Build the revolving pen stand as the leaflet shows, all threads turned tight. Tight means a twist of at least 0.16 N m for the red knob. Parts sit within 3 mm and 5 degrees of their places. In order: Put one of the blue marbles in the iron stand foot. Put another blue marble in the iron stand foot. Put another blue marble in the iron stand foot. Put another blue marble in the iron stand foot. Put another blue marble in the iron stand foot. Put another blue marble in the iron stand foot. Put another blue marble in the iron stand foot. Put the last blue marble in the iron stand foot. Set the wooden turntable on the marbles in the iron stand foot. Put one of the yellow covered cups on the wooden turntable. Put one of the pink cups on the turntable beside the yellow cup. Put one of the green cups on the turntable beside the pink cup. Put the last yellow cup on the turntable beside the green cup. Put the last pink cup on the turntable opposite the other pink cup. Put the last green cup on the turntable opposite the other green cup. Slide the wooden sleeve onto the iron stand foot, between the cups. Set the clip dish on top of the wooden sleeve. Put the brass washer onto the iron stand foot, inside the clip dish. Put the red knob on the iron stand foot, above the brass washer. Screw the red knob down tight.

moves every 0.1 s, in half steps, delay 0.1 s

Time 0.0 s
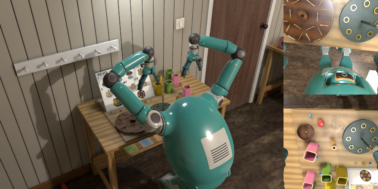C534 R579717650500600500416501446126t500425646i512574647m488574647e649683641 L506725625500600500584500554126t500575645i512426647m488426647e452687578

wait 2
R503498503499500503500
R504498507498500505500
R508496512496498508500
R512494517495498510500e522518507
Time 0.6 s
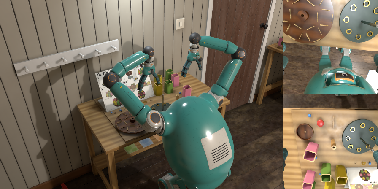C534 R580716651499600499416498447126t500425646i512574647m488574647e650684641 L506725624500600500584500554126t500575645i512426647m488426647e452687578

R516494522494498515500e526524508
R517496526493496517500e529534516
R519498530492494520500e529542522
R518498534491492522500e530548526
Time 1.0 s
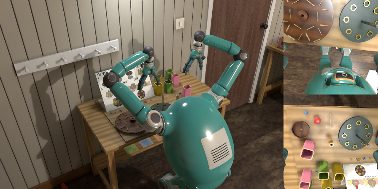C534 R583715655488599495417487445126t500425646i512574647m488574647e656689644 L506725624500600500584500554126t500575645i512426647m488426647e452687578

R517502537491490522500e527552531
R515506537489488525500e523558536
R511510538488484525500e518566540
R504516543486482528500e509570545
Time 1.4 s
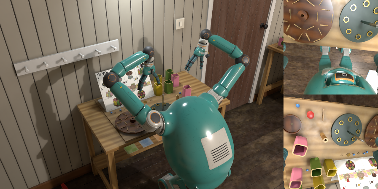C534 R586715663471595486426469441126t500425646i512574647m488574647e662701651 L506725624500600500584500554126t500575645i512426647m488426647e452687578

R495522542486478528500
R484524539488474525500e486574558
R471528538488472525500e475566555
R455530530488468525500e458564561
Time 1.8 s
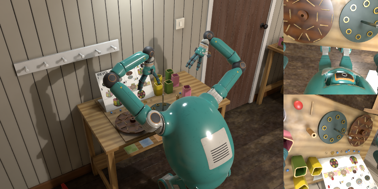C534 R585720671456585470445448435126t500425646i512574647m488574647e661718663 L506725625500600500584500554126t500575645i512426647m488426647e452687578

R441532525489466523500e440568567
R427530521490464520500e428558563
R412530513491462518500e415544561
R397530508494464515500e401532555
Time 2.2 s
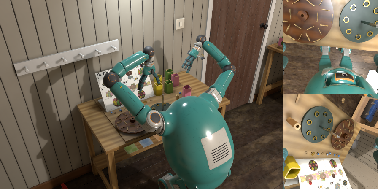C534 R572726677453573451473435429126t500425646i512574647m488574647e649732677 L506725625500600500584500554126t500575645i512426647m488426647e453687578

R387528503497470510500e390514548
R382528500501474502500e390504536
R380530497503480497500e384490527
R382530494508486493500e393478515
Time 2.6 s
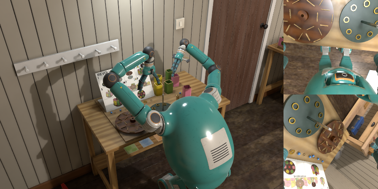C534 R548733677462568437496431428126t500425646i512574647m488574647e625736687 L506725625500600500584500554126t500575645i512426647m488426647e453687578

R387532492513490489500e396468506
R394532492517492488500e402460498 Le500502500
R402530491521492487500e408454489
R413532492525494485500e414456483 Le500506500
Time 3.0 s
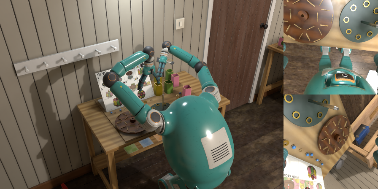C534 R523740675474576440499438422126t500425646i512574647m488574647e601729689 L506725625500600500584500554126t500575645i512426647m488426647e452686578

R421522491529496486500e419448475
R432522494532498487500e429448472
R440514497532496489500e436452467
R448510503532498489500e443456464
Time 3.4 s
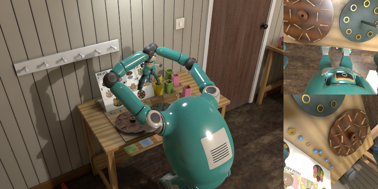C534 R506746674486589456496456410126t500425646i512574647m488574647e582718683 L506725625500600500584500554126t500575645i512426647m488426647e453687578

R456506507532498489500e449458462
R465500508531498492500e456460464
R471496508527500493500e463464466
R475492508525500493500e467468467
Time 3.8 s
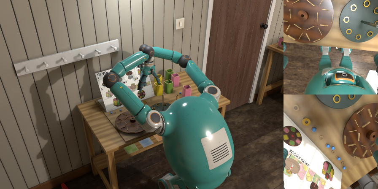C534 R496748676495598479496478402126t500425646i512574647m488574647e570709675 L506725625500600500584500554126t500575645i512426647m488426647e453687578

R480490509523500494500e471474470
R484492508518500498500e482480479
R489492506514500497500e485484482
R494494506510500499500e494488487
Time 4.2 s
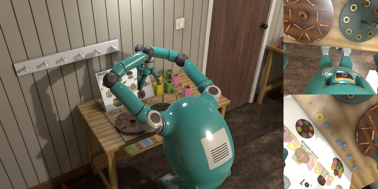C534 R492746678499600495495495400126t500425646i512574647m488574647e564703669 L506725624500600500584500554126t500575645i512426647m488426647e453687578

hold
R500498500502500499500
R500500500
hold
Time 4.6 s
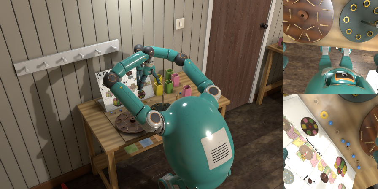C534 R491745679500600500495500400126t500425646i512574647m488574647e563702667 L506725625500600500584500554126t500575645i512426647m488426647e453687578

hold
R500504500 L480504492
R500508500 L456506481
R499510498 L424510471500496500500
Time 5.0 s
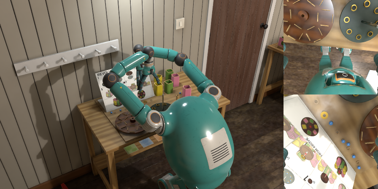C534 R491745679500600500495500400126t500425646i512574647m488574647e563702667 L505725624500600500584500554126t500575645i512426647m488426647e451688577

R499512498 L400514462500490500500
R500516500 L385518455500486500500e446538411
R502518499 L378518451500484500500e454538402
R502520499 L378518451500484500500e464540407
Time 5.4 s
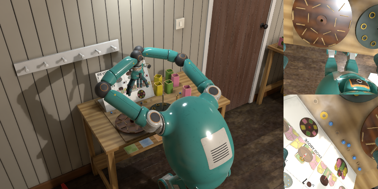C534 R491748679500600500495500400126t500425646i512574647m488574647e564703668 L484728616500600500581500559126t500575645i512426647m488426647e440695561

R501524502 L375520450498482501500
R501528502 L375520450498480501500
R502530499 L376518452501478502500
R502532499 L375518450501476502500
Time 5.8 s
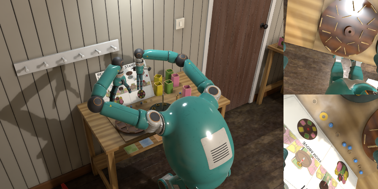C534 R491753679500600500495500400126t500425646i512574647m488574647e565705670 L457733605501600500572499570126t500575645i512426647m488426647e434704541

R502534499t500504500i500496500m500496500 L379520449499478503500
R502534499t500512500i500488500m500488500 L380520446499478503500
R500530500 L386518444501478502500
R502526499t500510499i500490499m500490499 L405516439501480502500
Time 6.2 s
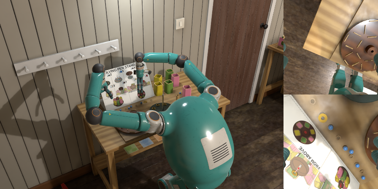C534 R492761679500600500496500400121t500430646i512568647m488568647e566708672 L431737593501600500559500581126t500575645i512426647m488426647e433712527

R502524499t500507499i500489499m500489499 L429514440499484503500
R503518501t500506500i500489500m500489500 L457510449499490503500
R501512502t500506500i500488500m500488500 L479508458501494502500
R500508500t500506500i500487500m500487500 L486506460501494502500
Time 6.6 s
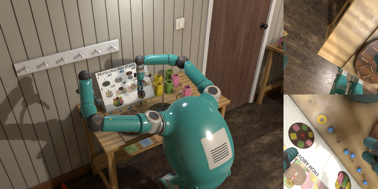C534 R492766679500600500496500400095t500442645i512554646m488554646e566710674 L415740580500600500548500588126t500575645i512426647m488426647e435715517

R500508500t500508500i500488500m500488500 L488506460500494500500
R500510500t500508500i500488500m500488500 L496508438499490498500
R500510500t500509500i500488500m500488500 L506510405500486500500e543508422
R501506497t500509500i500488500m500488500 L516510380500486500500e564506402
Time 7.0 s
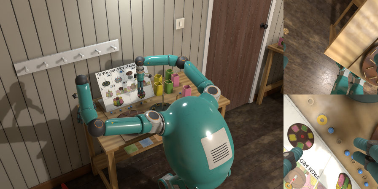C534 R492768679500600500496500400073t500450646i512540647m488540647e566711674 L412742569500600500543500590126t500575645i512426647m488426647e438717509

R503502497t500509500i500488500m500488500 L526510373500488500500e582494400
R502502499t500510500i500488500m500488500 L526510392500490500500e588484413
R501508502t500512500i500490500m500490500 L522506416e577478440
R501514502t500512500i500495500m500495500 L512504449e548488467
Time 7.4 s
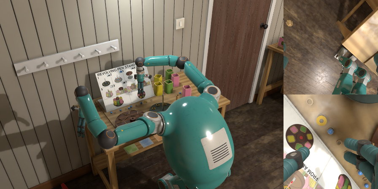C534 R492769678500600500496500400048t500461646i512526647m488526647e567711674 L417744544499600500534500594126t500575645i512426647m488426647e455716488

R500516500t500512500i500496500m500496500 L504502480
R498518501t500509500i500499500m500499500
R498522501t500508498i500492498m500492498 L500500500
R500526500t500503500i500499500m500499500
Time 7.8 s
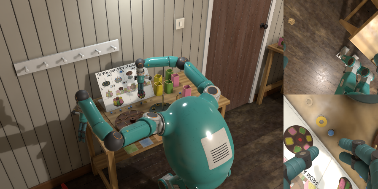C534 R492772679500600500496500400027t500475646i512520647m488520647e567713675 L419744537500600500534500594126t500575645i512426647m488426647e462715483

R500528500t500508498i500495499m500495499
R500528500t500516494i500489496m500489496
R500526500t500501501i500503501m500503501
R500526500
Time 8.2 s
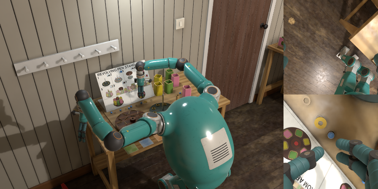C534 R492778679500600500496500400011t500485643i512513645m488513645e567716676 L419744537500600500534500594126t500575645i512426647m488426647e462715483

R500524500
R500520500t500496501
R500516500i500501500m500501500
R500514500
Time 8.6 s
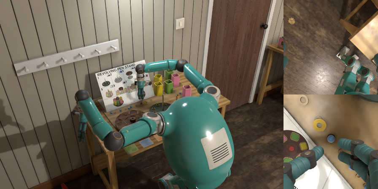C534 R492783679500600500496500400021t500481646i512519647m488519647e567718677 L419744537500600500534500594126t500575645i512426647m488426647e462715483

R500512500
hold
R500502500
hold
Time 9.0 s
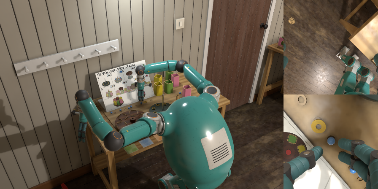C534 R492786679500600500496500400022t500480645i512519647m488519647e566719677 L419744537500600500534500594126t500575645i512426647m488426647e462715483

hold
R500496500
R500482500
R500470500498500501500
R500494500
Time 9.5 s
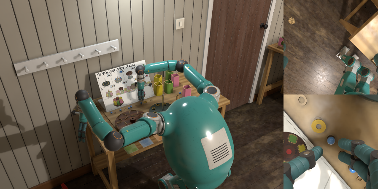C534 R492784679500600500496500400022t500480645i512519647m488519647e567719677 L419744537500600500534500594126t500575645i512426647m488426647e462715483

R501524502
R500526500
R500510500
hold
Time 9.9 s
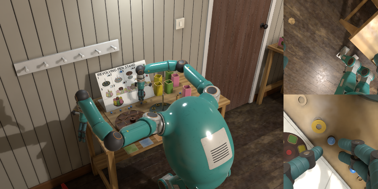C534 R492786679500600499496499400022t500480645i512519647m488519647e567720677 L419744537500600500534500594126t500575645i512426647m488426647e462715483

R500500500
R500498500
R500484500
R500472500502502499500
R498478501
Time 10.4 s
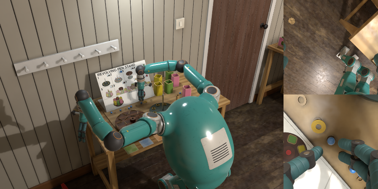C534 R492785679500600499496499400022t500480645i512519647m488519647e567719677 L419744537500600500534500594126t500575645i512426647m488426647e462715483

hold
R500514500
R500528500
R502524499
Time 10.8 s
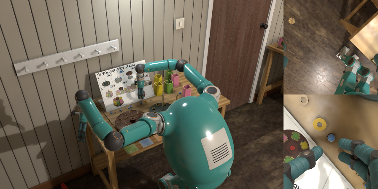C534 R492783679500600500495500400022t500480645i512519647m488519647e566718677 L419744537500600500534500594126t500575645i512426647m488426647e462715483

R500508500
hold
hold
R500488500
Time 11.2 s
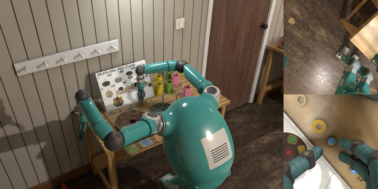C534 R492786679500600500495500400022t500480645i512519647m488519647e566720677 L419744537500600500534500594126t500575645i512426647m488426647e462715483

R500476500501498502500
R500478500
hold
R500512500
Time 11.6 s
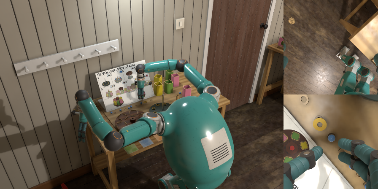C534 R492782679499600500496500400022t500480645i512519647m488519647e567718677 L419744537500600500534500594126t500575645i512426647m488426647e462715483

R500526500
R500522500
hold
hold
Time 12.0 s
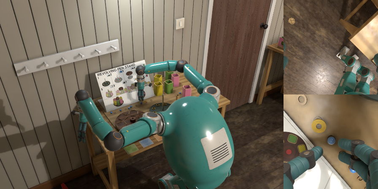C534 R492786679500600500496500400022t500480645i512519647m488519647e567720677 L419744537500600500534500594126t500575645i512426647m488426647e462715483

hold
R502520499
R502540499497500499500
R502540499
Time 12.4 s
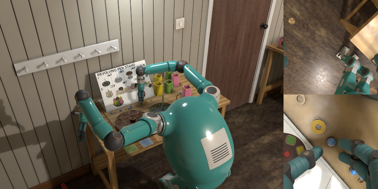C534 R493789679500600500496500400022t500480645i512519647m488519647e567720677 L419744537500600500534500594126t500575645i512426647m488426647e462715483

R500528500t500504500i500496500m500496500
R502518499t500505500i500495500m500495500
R502512499t500505500i500495500m500495500
Rt500505500i500495500m500495500
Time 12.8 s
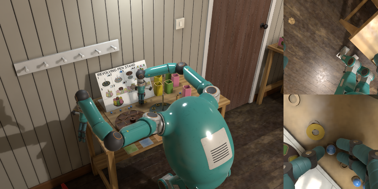C534 R493794678500600499496499400015t500483645i512515647m488515647e566724678 L419744537500600500534500594126t500575645i512426647m488426647e462715483

Rt500505500i500495500m500495500
Rt500505500i500495500m500495500
Rt500501500i500495500m500494500
Rt500499500i500495500m500500499
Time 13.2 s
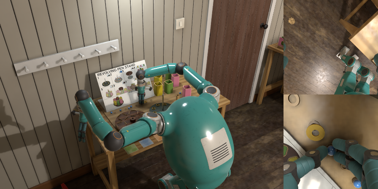C534 R493795679500600499496499400006t500488646i512510647m488511647e566725678 L419744537500600500534500594126t500575645i512426647m488426647e462715483

Rt500502499i500497500m500498499
Rt500506498i500498499m500496498
hold
R500498500t500504499
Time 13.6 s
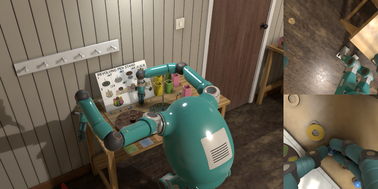C534 R493795679500600499496499400003t500488646i512506646m488511647e566724678 L419744537500600500534500594126t500575645i512426647m488426647e462715483

R501480497m500495499e499482496
R502458493
R510444473502494499500t500502499
R518444447502486499500t500502500
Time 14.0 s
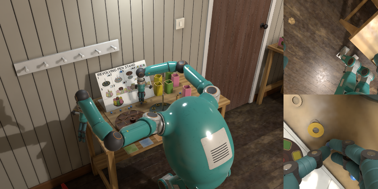C534 R493789677500600500496500400000t500491645i512506646m488507646e567721677 L419744537500600500534500594126t500575645i512426647m488426647e462715483

R528456421500476500500t500502500i500499500m500499500
R522478440500480500500t500501500
Rt500501500m500499500
Ri500499500m500498500
